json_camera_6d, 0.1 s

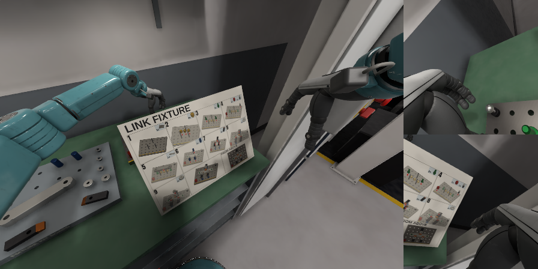R 217 -21 309, 0 72 69, 3 -69 72, 96, tips 15 -12 123, 21 106 124, 4 106 125. L -211 -116 651, -1 71 71, -33 67 -67, 54, tips 15 -12 124, 21 -81 125, 4 -81 125. Base. Camera 477, 0 -72 -69
{"right": {"position": [0.217, -0.021, 0.309], "rotation": [-1.000, -0.020, 0.020, 0.028, -0.693, 0.720], "gripper": 0.096, "thumb": [0.015, -0.012, 0.123], "index": [0.021, 0.106, 0.124], "middle": [0.004, 0.106, 0.125]}, "left": {"position": [-0.211, -0.116, 0.651], "rotation": [0.946, 0.239, -0.221, -0.325, 0.666, -0.671], "gripper": 0.054, "thumb": [0.015, -0.012, 0.124], "index": [0.021, -0.081, 0.125], "middle": [0.004, -0.081, 0.125]}, "base": [0.000, 0.000, 0.000]}

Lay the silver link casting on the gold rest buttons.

{"right": {"position": [0.217, -0.022, 0.309], "rotation": [-1.000, -0.020, 0.020, 0.028, -0.693, 0.720], "gripper": 0.096, "thumb": [0.015, -0.012, 0.123], "index": [0.021, 0.106, 0.124], "middle": [0.004, 0.106, 0.125]}, "left": {"position": [-0.239, -0.096, 0.620], "rotation": [0.879, 0.336, -0.338, -0.477, 0.617, -0.626], "gripper": 0.054, "thumb": [0.015, -0.012, 0.125], "index": [0.021, -0.082, 0.125], "middle": [0.004, -0.081, 0.125]}, "base": [0.000, 0.000, 0.000]}
